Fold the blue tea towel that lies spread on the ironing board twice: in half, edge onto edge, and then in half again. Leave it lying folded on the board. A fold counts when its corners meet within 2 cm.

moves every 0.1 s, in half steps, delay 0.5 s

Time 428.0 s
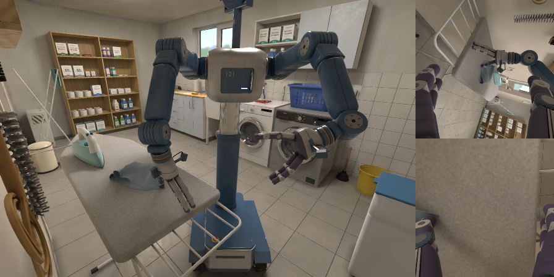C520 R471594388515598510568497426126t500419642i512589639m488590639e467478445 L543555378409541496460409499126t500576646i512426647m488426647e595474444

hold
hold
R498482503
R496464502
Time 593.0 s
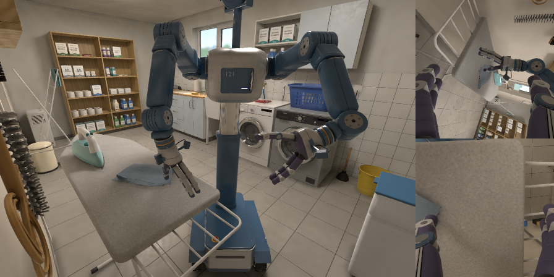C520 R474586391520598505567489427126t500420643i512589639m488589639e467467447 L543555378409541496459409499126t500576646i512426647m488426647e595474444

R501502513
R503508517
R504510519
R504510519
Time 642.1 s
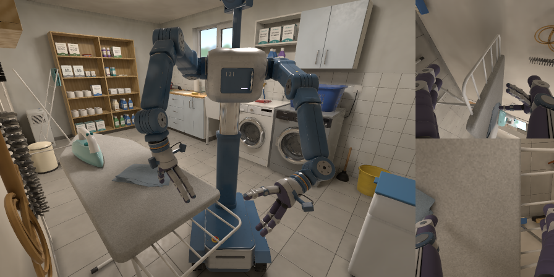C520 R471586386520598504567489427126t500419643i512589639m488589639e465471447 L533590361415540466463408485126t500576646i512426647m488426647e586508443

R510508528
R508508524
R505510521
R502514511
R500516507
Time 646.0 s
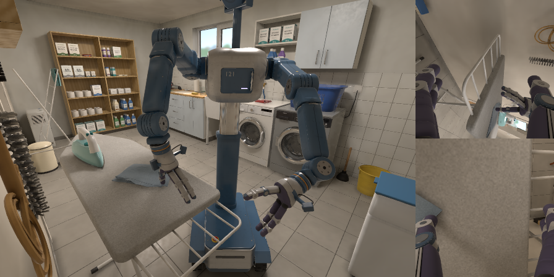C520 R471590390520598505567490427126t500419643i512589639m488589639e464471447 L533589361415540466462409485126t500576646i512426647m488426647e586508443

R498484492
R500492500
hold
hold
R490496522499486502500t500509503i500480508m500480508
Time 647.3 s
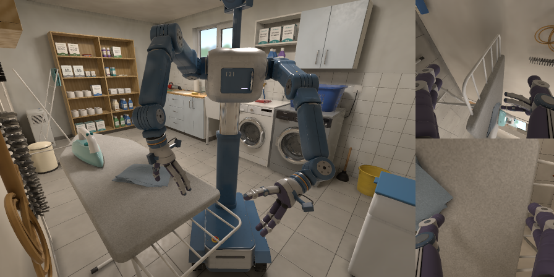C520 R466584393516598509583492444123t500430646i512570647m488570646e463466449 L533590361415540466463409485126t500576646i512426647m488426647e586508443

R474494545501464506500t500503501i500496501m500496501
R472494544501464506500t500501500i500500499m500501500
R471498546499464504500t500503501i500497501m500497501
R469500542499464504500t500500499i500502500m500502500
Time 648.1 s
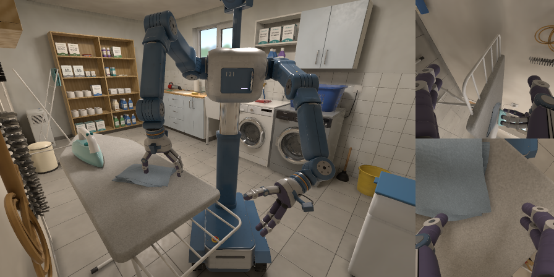C520 R457582409503599514600497493112t500435646i512563647m488563647e457457454 L533590361415540466463409485126t500576646i512426647m488426647e586508443

R462508542499464502500
R461508543499464502500
R465506541499466502500
R477504530499478502500
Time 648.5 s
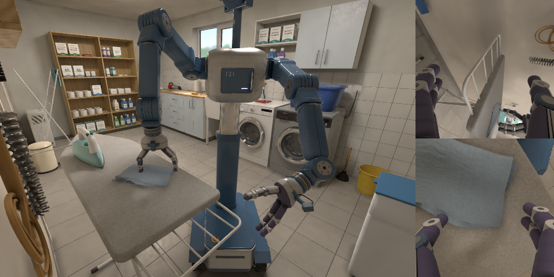C520 R450583416499599514598498520113t500434646i512565647m488564647e450456457 L533590361415540466463409485126t500576646i512426647m488426647e586508443

R489500517
hold
hold
hold
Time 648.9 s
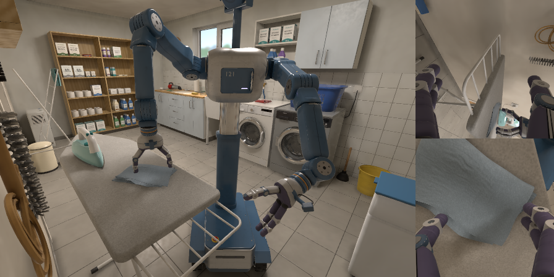C520 R443586423497599512589498545113t500434645i512565647m488565647e441456462 L533590361415540466463409485126t500576646i512426647m488426647e586508443

hold
Rt500494498i500506498m500506498
Rt500482493i500519493m500519493
Rt500474488i500531487m500531487
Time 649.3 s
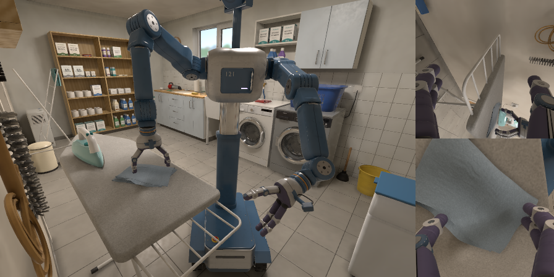C520 R442586424496599511588498548113t500434645i512565647m488565647e439456463 L533590361415540466463409485126t500576646i512426647m488426647e586508443

Rt500469482i500531484m500531484
Rt500479486i500522487m500522487
hold
Rt500496496i500504496m500504496
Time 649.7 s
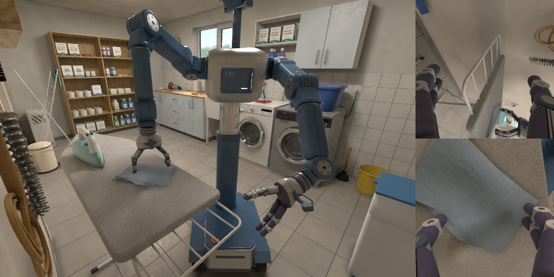C520 R442586424496599511588498548125t500428644i512570645m488570645e440456463 L533590361415540466462409485126t500576646i512426647m488426647e586508443

hold
R493496510501502503500t500506505i500493504m500493504
R488500511501508503500t500512510i500487508m500487508
R482504512503514502500t500512510i500487508m500487508
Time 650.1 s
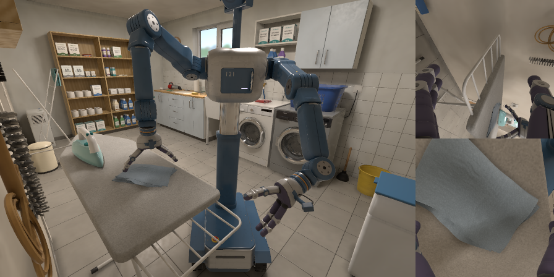C520 R442586424496599511588498548126t500399627i512602630m488602630e440456463 L533590361415540466462409485126t500576646i512426647m488426647e586508443

R478506511503518502500t500512510i500488508m500488508
R478506511503520502500t500504503i500496503m500496503
R478506511502520504500t500508504i500496502m500496502
R478504511504518505500t500504503i500495503m500495503
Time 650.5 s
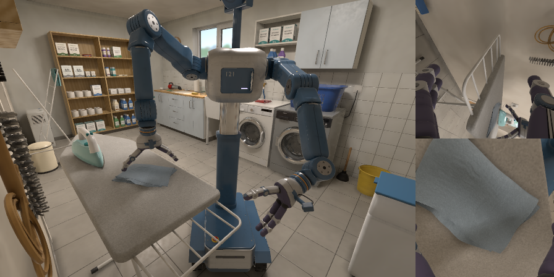C520 R442586424495599512589499546126t500403630i512596633m488596633e439457463 L533590361415540466463409485126t500576646i512426647m488426647e586508443

Rt500508504i500494503m500494503
R492498509502504501500t500515506i500488505m500488505
Rt500499500i500499501m500499501
Rt500503502i500499501m500499501
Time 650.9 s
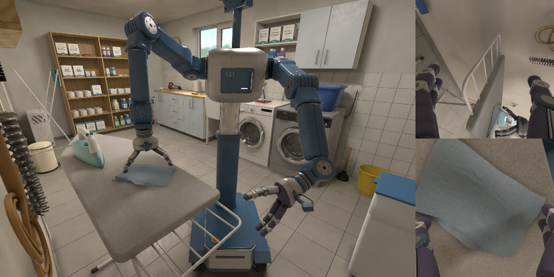C520 R438588425496599514594499534126t500413638i512587639m488587639e437459463 L533590361415540466462409485126t500576646i512426647m488426647e586508443

Rt500493497i500504499m500504499
Rt500496498i500502499m500502499
R496498509
R496504509
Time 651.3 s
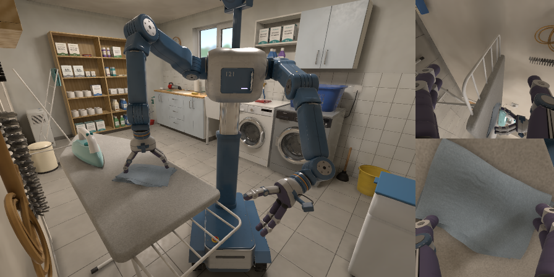C520 R437589425496599516596499530126t500425644i512578643m488578643e436460462 L533590361415540466462409485126t500576646i512426647m488426647e586508443

R496510509
R494514508
R495514507499502502500
R495514507
R494514508
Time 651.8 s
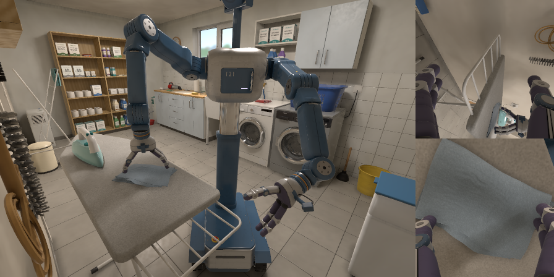C520 R437589425496599516596499530126t500417641i512582642m488582642e437460462 L533590361415540466462409485126t500576646i512426647m488426647e586508443

hold
R496502509501500503500
Rm500499501
hold
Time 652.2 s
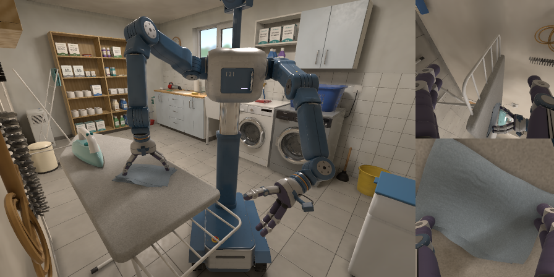C520 R437592425496599515596499529126t500417641i512582642m488582642e437463460 L533590361415540466462409485126t500576646i512426647m488426647e586508443

hold
hold
R493500510t500493495i500507496m500506497
R493500510501502503500t500492494m500507496
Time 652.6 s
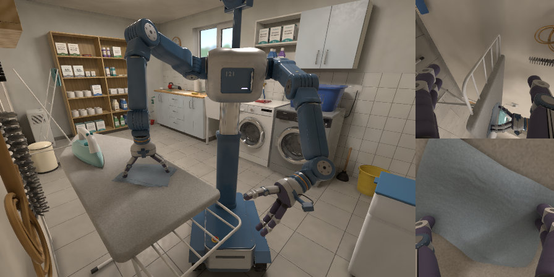C520 R436594425496599515596500529126t500417641i512582642m488583641e438464460 L533590361415540466462409485126t500576646i512426647m488426647e586508443

R490502510501504503500t500492493m500507495
R490500510t500497498
R492498509499502502500t500500501
R492498509499502502500t500499499i500498501m500499500
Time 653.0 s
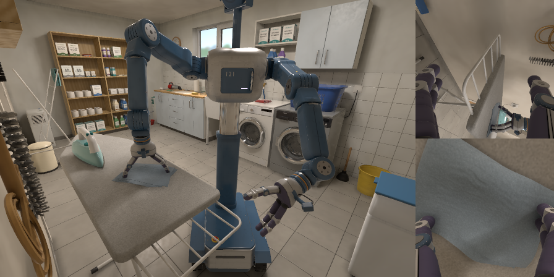C520 R436594425496599515596499529126t500416640i512583641m488584641e438464460 L533590361415540466463409485126t500576646i512426647m488426647e586508443

R490498510t500503501i500494503m500493504
R490500510502504501500t500504502i500493504m500492505
Ri500493504m500492505
Rt500505503i500492504m500491505
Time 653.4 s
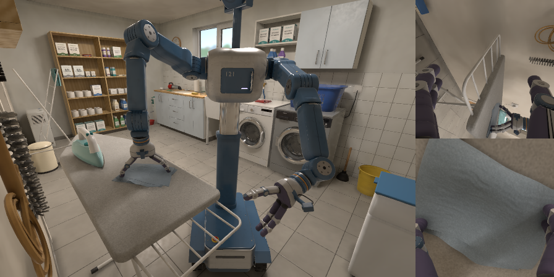C520 R435595425496599516596499527126t500409635i512588638m488591636e437465460 L533590361415540466462409485126t500576646i512426647m488426647e586508443

Rt500503502i500494503m500492504
Rt500501501i500496502m500494503
Rt500499500i500498502m500496503
Rt500498499i500499501m500497502
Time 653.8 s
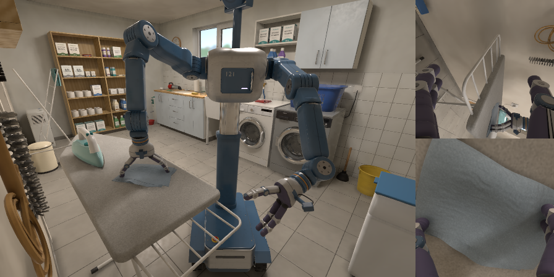C520 R435595425497599516597499526126t500411636i512586639m488588638e436465460 L533589361415540466463408485126t500576646i512426647m488426647e586508443

R492500509
R490500510499504504500t500499500
R490500510i500497501
R490500510501504503500
R490500510t500501500m500495503
R490500510499504502500i500497502
R490500510
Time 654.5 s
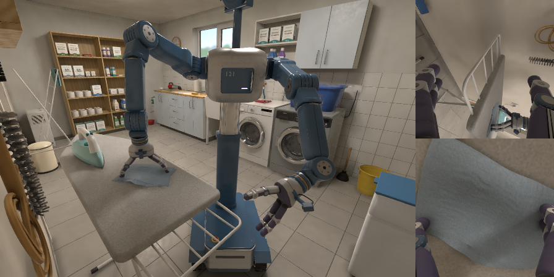C520 R434595426497599516597499525126t500411636i512585640m488588638e436465461 L533590361415540466463408485126t500576646i512426647m488426647e586508443

R489500512501504503500
hold
R490500510
R492500512501502503500
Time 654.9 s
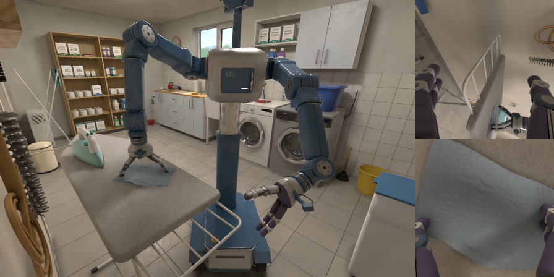C520 R434595426498599516597499523126t500411637i512585640m488588638e435465461 L533590361415540466463408485126t500576646i512426647m488426647e586508443

hold
hold
hold
R490478508501502503500
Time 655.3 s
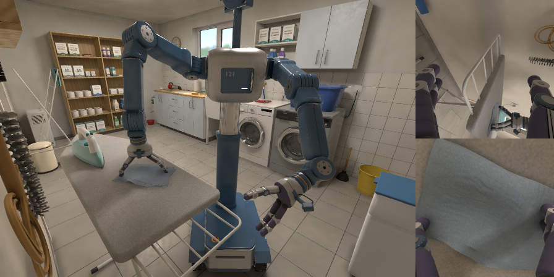C520 R433595426498599516598498521126t500411637i512586640m488588638e434465462 L533590361415540466463408485126t500576646i512426647m488426647e586508443

R484458506501506503500
R471452500500512500500t500499500i500504497m500502499
R459460496502518497500m500504497
R451466491503522495500
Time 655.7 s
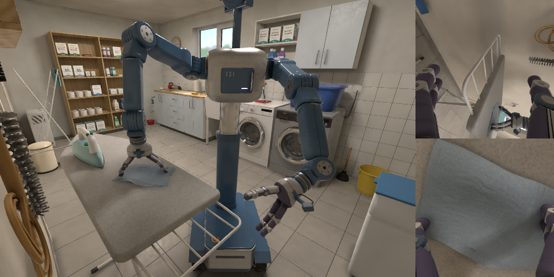C520 R433595426498599516598498520126t500411636i512586640m488588638e434465462 L533590361415540466463408485126t500576646i512426647m488426647e586508443

R449468489505524496500
R449468489505524496500
R454468493502524497500
R470478499501516498500
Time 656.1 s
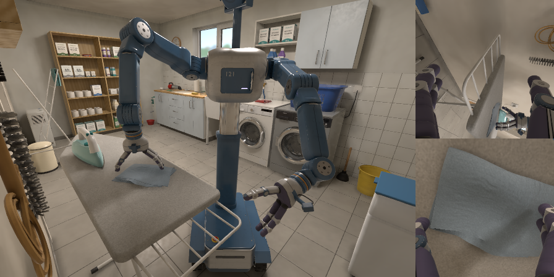C520 R428587425501599516599497513126t500410636i512586639m488587639e429462467 L533589361415540466463408485126t500576646i512426647m488426647e586508443

R487488505
hold
R498496511
hold
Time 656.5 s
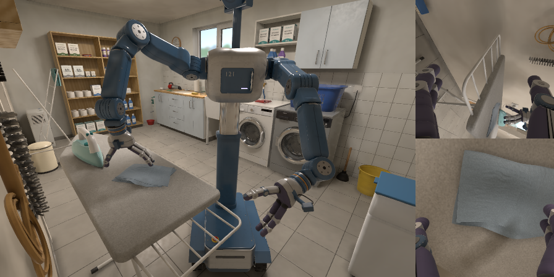C520 R419582421508598518600493496126t500410636i512589638m488589637e425464470 L533590360415540466463409485126t500576646i512426647m488426647e586508443

hold
R495496511
hold
hold
